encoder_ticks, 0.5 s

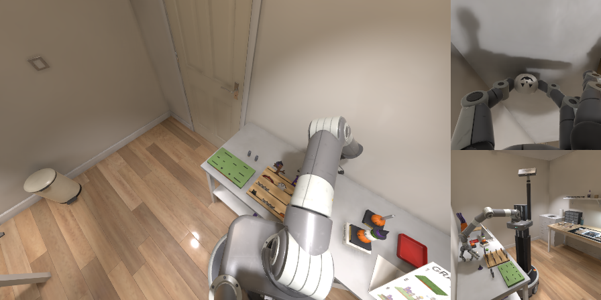R joints 7 74 -37 76 48 62 142, 650 -267 46, 11 17 -98, -69 72 4, 42, tips 0 -34 176, 30 113 166, 0 32 178, -30 112 167. Torso joints 902. Base. Camera 10 175 961, 56 14 -81, 25 -97 0
2122,2888,1627,2914,2597,2755,3667,42,0,-34,176,30,113,166,0,32,178,-30,112,167,902,0,0,2048

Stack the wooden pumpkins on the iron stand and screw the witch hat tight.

2346,2900,1801,2904,2696,2865,3392,27,0,-21,173,30,100,174,0,12,172,-30,103,172,902,0,0,2048
